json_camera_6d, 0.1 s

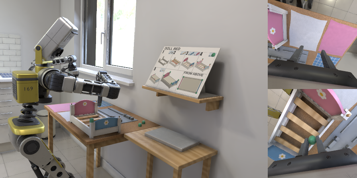R -246 107 1558, -13 97 20, 7 -19 98, 25. L -487 -34 1768, 2 97 23, -61 -17 78, 60. Base. Camera 547, 6 -98 -18
{"right": {"position": [-0.246, 0.107, 1.558], "rotation": [-0.988, -0.145, 0.046, 0.074, -0.194, 0.978], "gripper": 0.025}, "left": {"position": [-0.487, -0.034, 1.768], "rotation": [-0.796, 0.149, -0.586, -0.605, -0.172, 0.777], "gripper": 0.060}, "base": [0.000, 0.000, 0.000]}

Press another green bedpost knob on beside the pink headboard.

{"right": {"position": [-0.268, 0.101, 1.557], "rotation": [-0.992, -0.119, -0.046, -0.023, -0.192, 0.981], "gripper": 0.000}, "left": {"position": [-0.487, -0.034, 1.768], "rotation": [-0.796, 0.150, -0.586, -0.605, -0.172, 0.777], "gripper": 0.060}, "base": [0.000, 0.000, 0.000]}
